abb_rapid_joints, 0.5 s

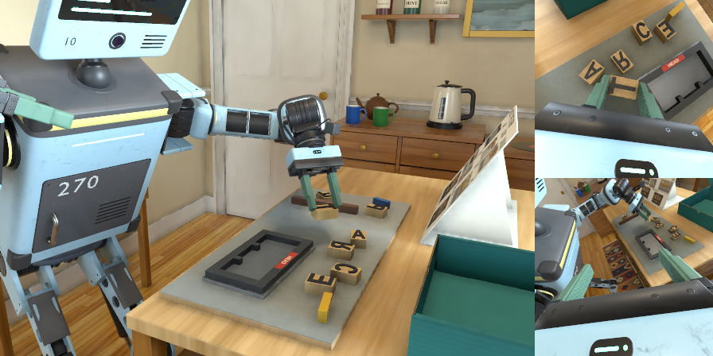R joints 94 56 -16 107 -47 88 -22, 415 -236 330, -1 91 -41, 100 -3 -9, 110. L joints 100 61 -58 117 -107 71 23, 561 250 101, 53 -31 -79, -51 -86 0, 47. Torso joints 357. Base. Camera 1055 -506 426, -62 72 -29, 76 66 1
T_ROB_R: MoveAbsJ [94.3,56.5,-16.0,107.4,-46.6,88.2,-21.9], vmax, fine, tool0;
T_ROB_R: g_MoveTo 110.0;
T_ROB_L: MoveAbsJ [100.0,61.4,-58.2,117.4,-107.2,71.1,22.6], vmax, fine, tool0;
T_ROB_L: g_MoveTo 46.6;
Set_torso [357.3];
Set_base [0.0,0.0,0.0];

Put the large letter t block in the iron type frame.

T_ROB_L: MoveAbsJ [100.2,55.4,-58.3,109.9,-85.7,70.8,-15.6], vmax, fine, tool0;
T_ROB_L: g_MoveTo 35.7;
Set_base [-0.2,0.1,0.0];
